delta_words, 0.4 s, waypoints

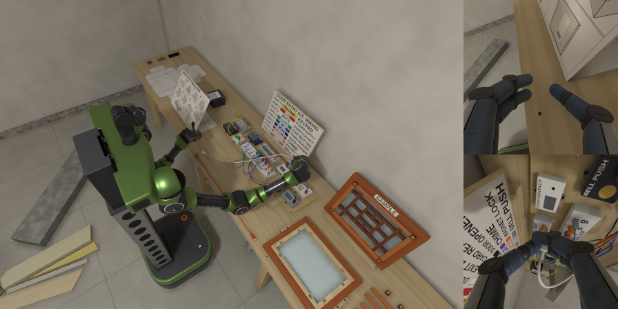R 348 1189 872, -18 79 58, -70 31 -64, 0, tips 0 -7 144, 12 -3 142, -12 13 147. L -291 1288 1189, -41 64 65, 91 30 28, 22, tips 0 20 146, 12 -19 146, -12 -19 147. Base. Camera 1360, 0 79 62, 100 0 0

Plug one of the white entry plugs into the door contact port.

R right 10 down 52 away 8 cw 1 tipleft 7t500518491i500492496m500472486 L up 1 tipnear 1 close 1t500500500i500500500m500500500 B500500500
